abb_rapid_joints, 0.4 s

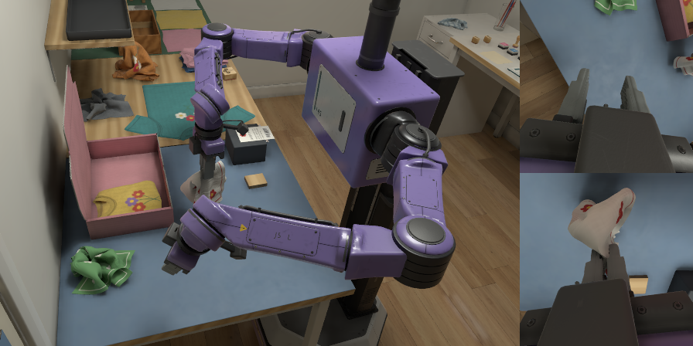R joints 89 30 89 109 -60 -106 103, 440 -41 144, 4 1 -100, 17 -99 -1, 9. L joints 98 64 80 96 -51 -73 15, 572 254 186, 24 -43 -87, -58 -79 23, 42. Torso joints 729. Base. Camera 631 826 896, -28 -71 -64, -95 31 7
T_ROB_R: MoveAbsJ [88.9,30.1,89.0,108.6,-60.1,-106.1,102.5], vmax, fine, tool0;
T_ROB_R: g_MoveTo 8.6;
T_ROB_L: MoveAbsJ [98.1,64.0,80.4,96.2,-50.8,-73.1,14.8], vmax, fine, tool0;
T_ROB_L: g_MoveTo 42.1;
Set_torso [729.5];
Set_base [0.0,0.0,0.0];

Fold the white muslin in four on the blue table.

T_ROB_R: MoveAbsJ [89.8,37.4,92.6,111.0,-58.3,-110.0,84.4], vmax, fine, tool0;
T_ROB_R: g_MoveTo 5.2;
T_ROB_L: MoveAbsJ [98.3,64.0,80.5,96.2,-50.6,-73.4,15.0], vmax, fine, tool0;
Set_torso [727.8];
